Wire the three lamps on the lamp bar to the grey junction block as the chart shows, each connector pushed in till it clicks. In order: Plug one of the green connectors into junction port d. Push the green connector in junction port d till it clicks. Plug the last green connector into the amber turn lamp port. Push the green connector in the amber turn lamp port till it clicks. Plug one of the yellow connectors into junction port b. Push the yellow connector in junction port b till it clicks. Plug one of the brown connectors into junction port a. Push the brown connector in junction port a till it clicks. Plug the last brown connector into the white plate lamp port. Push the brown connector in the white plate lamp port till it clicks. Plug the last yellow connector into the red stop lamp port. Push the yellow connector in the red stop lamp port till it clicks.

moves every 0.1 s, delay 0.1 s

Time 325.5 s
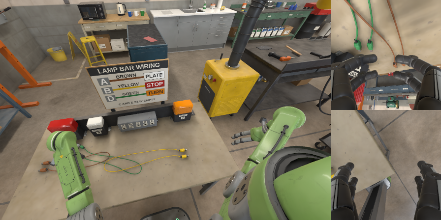C547 R607651331495599510595508469126t518426647i518574647m482574647r482426647e560615270 L367669322452587512474500403032t518524631i518476631m482476631r482524630e435638251 E486547

B513489495
hold
hold
hold
hold
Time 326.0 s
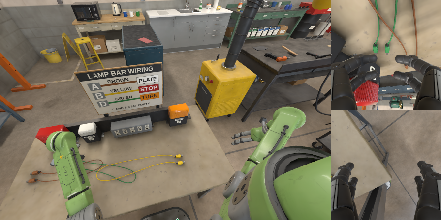C547 R607651330495599510595508469126t518426647i518574647m482574647r482426647e560615270 L367669322452587513474500403032t518524631i518476631m482476631r482524630e436638251 E486547

hold
hold
hold
hold
hold
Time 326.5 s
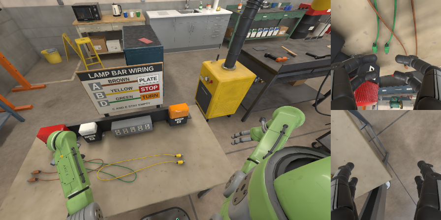C547 R607651331495599510595508469126t518426647i518574647m482574647r482426647e561615271 L368670323452587513474500403032t518524631i518476631m482476631r482524630e436638252 E486547

hold
hold
E508504
E527514
E549526
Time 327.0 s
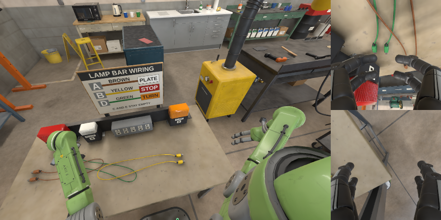C547 R607651331495599511595508469126t518426647i518574647m482574647r482426647e561615271 L368669324452587513473500404032t518524631i518476631m482476631r482524630e436638253 E486547

E558531
E546524
hold
hold
hold
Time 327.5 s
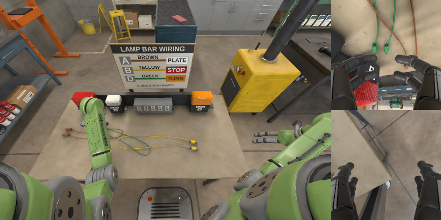C554 R627648305498599511585508448126t518426647i518574647m482574647r482426647e569613258 L393667353457587524452500412032t518524631i518476631m482476631r482524630e443636269 E499554

hold
hold
hold
L502507510
L505514522
L506517527
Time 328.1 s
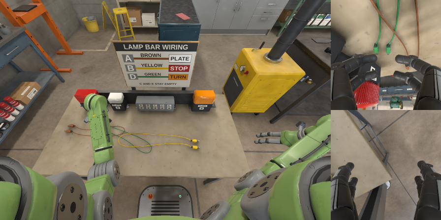C554 R628648304498599511584508447126t518426647i518574647m482574647r482426647e569612258 L395669358457587524451500413032t518524631i518476631m482476631r482524630e443636271 E500554

L506515525
L504509515
L501503505501501500500
hold
hold
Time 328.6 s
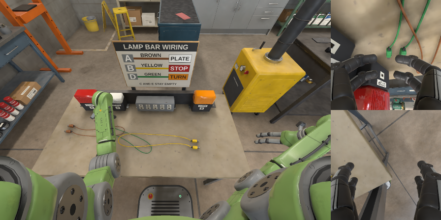C554 R628648304498599511584508447126t518426647i518574647m482574647r482426647e569612257 L397675366457587524451500413032t518524631i518476631m482476631r482524630e442634277 E500554

Lm500507503r500493503
hold
Lm500507503r500493503
Lm500507502r500496503
Lm500507502r500499503
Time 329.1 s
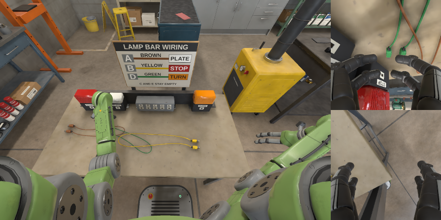C554 R628648304498599511584508447126t518426647i518574647m482574647r482426647e569612257 L397675366457587524451500413032t518524631i518476631m482483634r482517634e442634277 E500554

Lm500507502r500501504
Lm500507502r500502504
Lm500504503r500503504
Lm500501503r500504504
Lm500498504r500505504
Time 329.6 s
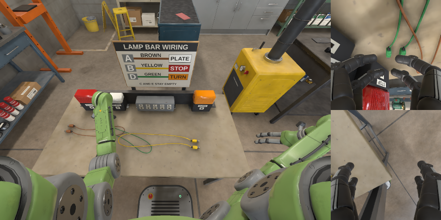C554 R628648304498599511584508447126t518426647i518574647m482574647r482426647e569612257 L397675366457587524451500413032t518524631i518476631m482491638r482520640e442634278 E500554

L500499499m500497504r500505503
Lm500496504r500505503
L499501499500500499500m500496504r500505503
L497510500497500494500m500495504r500505503
L494519501494500490500m500496503
L495521501496500492500m500497502
L498518500
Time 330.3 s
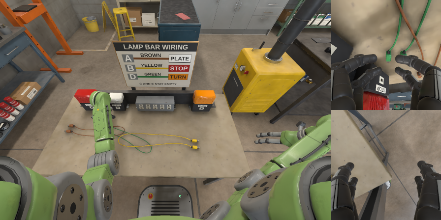C554 R628648304498599511584508447126t518426647i518574647m482574647r482426647e569612257 L396679367464591520451500413032t518524631i518476631m482484646r482529646e440633281 E500554

L501514500
L502510501
L501505500
hold
hold
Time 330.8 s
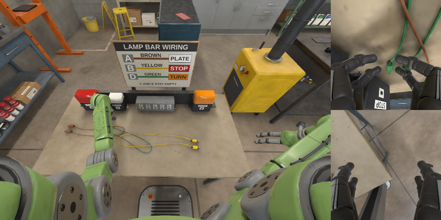C554 R628648304498599511584508447126t518426647i518574647m482574647r482426647e569612257 L396686367466592520451500413031t518524631i518476631m482482647r482530646e440633281 E500554

hold
L501502499
L502503499
L502503499
hold
hold
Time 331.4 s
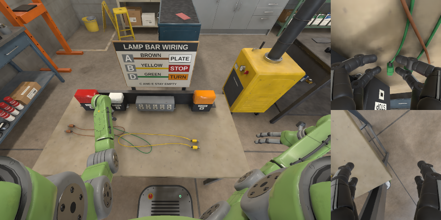C554 R628648304498599511584508447126t518426647i518574647m482574647r482426647e569612257 L396687367466592520451500413032t518524631i518476631m482482647r482529646e440633281 E500554

hold
Lm500516494r500492502
Lr500489500
Lm500516493r500488499
Lm500515492r500486497
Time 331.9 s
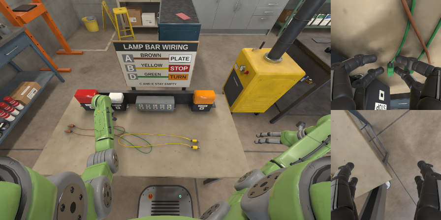C554 R628648304498599511584508447126t518426647i518574647m482574647r482426647e569612257 L397687367466592520451500413032t518524631i518476631m482493643r482524648e440633281 E500554

Lm500515491r500486496
Lm500514491r500485496
Lm500514491
hold
hold
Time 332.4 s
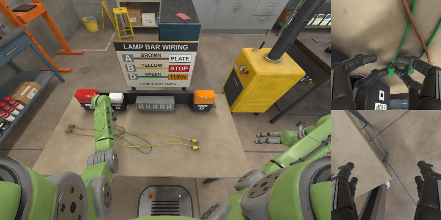C554 R628648304498599511584508447126t518426647i518574647m482574647r482426647e569612257 L396687367466592520451500413032t518525631i518476631m482498640r482522648e440633281 E500554

hold
L500489499
L502478498
L511471497501503496500
L524472496503507491500
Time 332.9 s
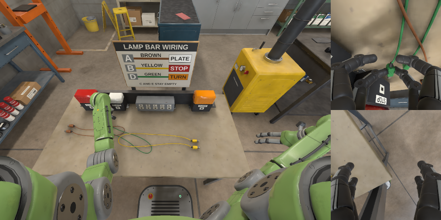C554 R628648304498599511584508447126t518426647i518574647m482574647r482426647e569612257 L398682367467592520450501413032t518525631i518476631m482499639r482523648e440633281 E500554

L541480493506512485500
L555490492508516479500
L561495491509517477500
L562496491510518476500
L562497491510518476500
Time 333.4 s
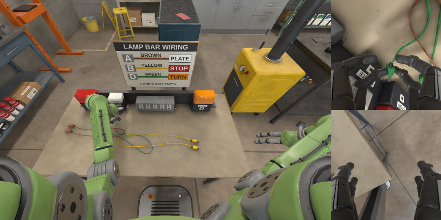C554 R628648304498599511584508447126t518426647i518574647m482574647r482426647e569612257 L424674364503593536435530430032t518525631i518476631m482499639r482523648e443634271 E500554

L562497492509518476500
L562497492509518476500
L562497492510519475500
L563497492510519475500
L563497492509518475500
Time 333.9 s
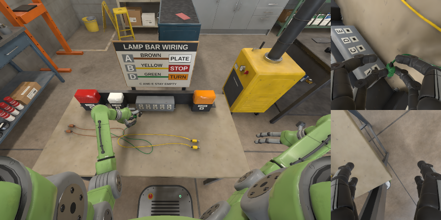C554 R628648304498599511584508447126t518426647i518574647m482574647r482426647e569612257 L458672361552574542437567460032t518524631i518476631m482499639r482523648e446637262 E500554

L562497492510518476500
L561498493510518476500
L556502498509516478500
L545506503507513482500
L526511509504507489500
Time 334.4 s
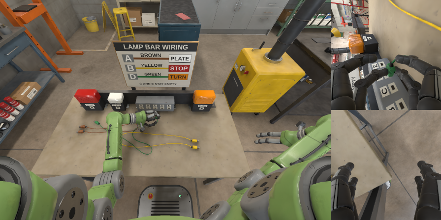C554 R628648304498599511584508447126t518426647i518574647m482574647r482426647e569612257 L490671359587540530461592489032t518524631i518476631m482499639r482523648e448640263 E500554

L509513512
L501509508
hold
hold
hold
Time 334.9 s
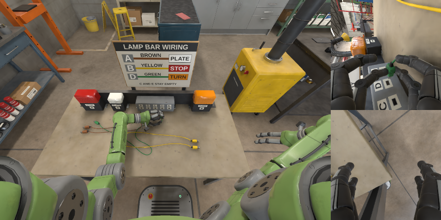C554 R628648304498599511584508447126t518426647i518574647m482574647r482426647e569612257 L495675362590534527467594492032t518524631i518476631m482499639r482523648e448639270 E500554

L498499507499503498500
L497499514498505496500
L495499518497506495500
L496499516497506496500
L498498512
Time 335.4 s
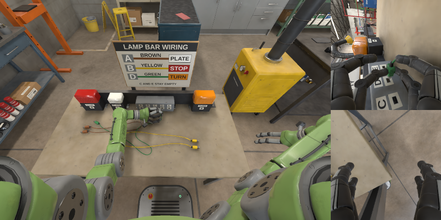C554 R628648304498599511584508447126t518426647i518574647m482574647r482426647e569612257 L494675368594529519472596491032t518524631i518476631m482499639r482523648e446636280 E500554

L501500507
L502501504500500500500
L502500503
L501500503
L500500504
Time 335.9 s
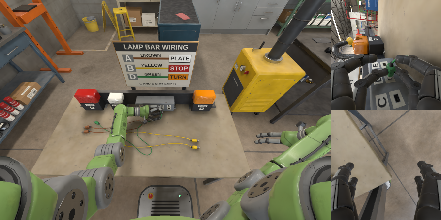C554 R628648304498599512584508447126t518426647i518574647m482574647r482426647e569612257 L495675372594528517473596491032t518524631i518476631m482499639r482523648e445632288 E500554

L500499504
L500499503
L500498504
L500498504
L500498504
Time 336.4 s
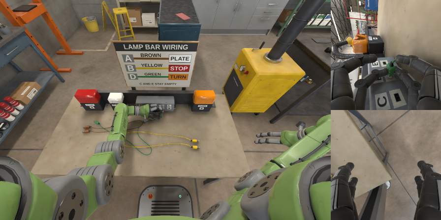C554 R628648304498599512584508447126t518426647i518574647m482574647r482426647e569612257 L495675374594528517473596491032t518524631i518476631m482499639r482523648e445631291 E500554

hold
hold
hold
Lm500491505r500506500
Lm500484507r500511500
Lr500512500
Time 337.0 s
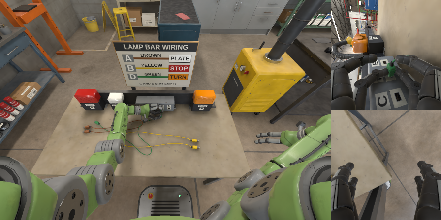C554 R628648304498599511584508447126t518426647i518574647m482574647r482426647e569612257 L495675374594528517473596491032t518524631i518476631m482499639r482524648e445631292 E500554

L500500499m500486504
Lm500496501r500500499
Lm500500501r500496499
Lm500503501r500495499
hold
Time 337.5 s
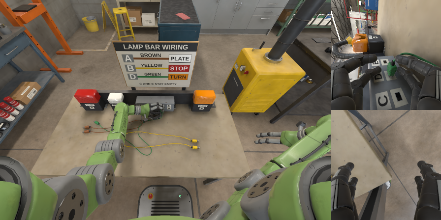C554 R628648304498599511584508447126t518426647i518574647m482574647r482426647e569612257 L495675374594528517473596491031t518524631i518476631m482483646r482533648e445630291 E500554

Lr500498499
hold
hold
L500499498501500501500
L501501492504496505500
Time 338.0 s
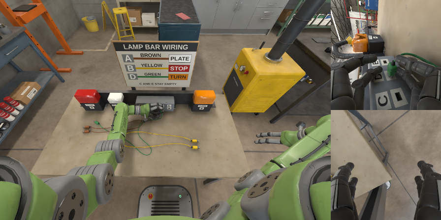C554 R628648304498599511584508447126t518426647i518574647m482574647r482426647e569612257 L495675374594528517473596491031t518524631i518476631m482485647r482529647e445630291 E500554

L502502484506492510500
L503501480508490512500
L503500482508491511500
L501500489506494507500
hold
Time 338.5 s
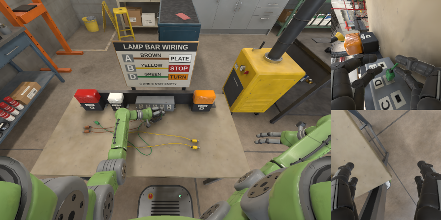C554 R628648304498599511584508447126t518426647i518574647m482574647r482426647e569612257 L496676368585541532458591496032t518524631i518476631m482485647r482529646e448639272 E500554

hold
L499500500
Lm500508499r500490500
Lm500516493r500486498
Lm500516493r500483495
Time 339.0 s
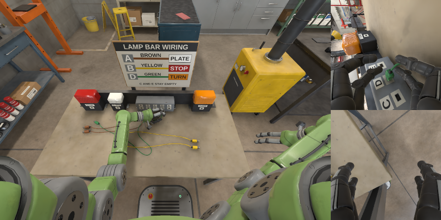C554 R628648304498599511584508447126t518426647i518574647m482574647r482426647e569612257 L496677367584542535456590497032t518524631i518476631m482487647r482528647e449639269 E500554

L500499499m500516492r500484494
Lm500515491r500484494
Lr500484493
Lm500514491
hold
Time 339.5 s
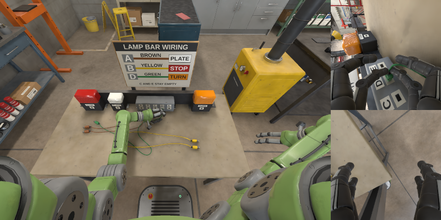C554 R628648304498599511584508447126t518426647i518574647m482574647r482426647e569612257 L496676367584542535456590498032t518524631i518476631m482499641r482517644e449639269 E500554

hold
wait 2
L500499500
L500499503
L500499505
L500499506
